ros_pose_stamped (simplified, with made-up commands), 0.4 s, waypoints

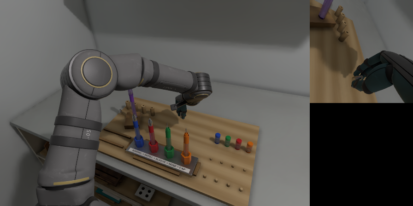R 565 -3 865, 0 0 -100, 74 67 0, 6, tips 12 29 104, 20 48 105, 6 48 105. Base. Camera 23 -215 1354, 69 42 -59, 46 -89 -9
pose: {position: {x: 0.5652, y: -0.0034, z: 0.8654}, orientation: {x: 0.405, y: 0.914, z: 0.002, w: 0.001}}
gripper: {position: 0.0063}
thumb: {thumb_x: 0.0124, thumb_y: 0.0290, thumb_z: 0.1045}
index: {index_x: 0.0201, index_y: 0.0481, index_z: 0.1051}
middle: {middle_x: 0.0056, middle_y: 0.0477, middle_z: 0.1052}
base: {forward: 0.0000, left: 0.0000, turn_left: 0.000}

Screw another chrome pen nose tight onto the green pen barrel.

pose: {position: {x: 0.5066, y: -0.0112, z: 0.9247}, orientation: {x: 0.119, y: 0.993, z: 0.011, w: 0.003}}
gripper: {position: 0.0000}
thumb: {thumb_x: 0.0135, thumb_y: 0.0400, thumb_z: 0.1005}
index: {index_x: 0.0191, index_y: 0.0421, index_z: 0.1031}
middle: {middle_x: 0.0054, middle_y: 0.0443, middle_z: 0.1040}
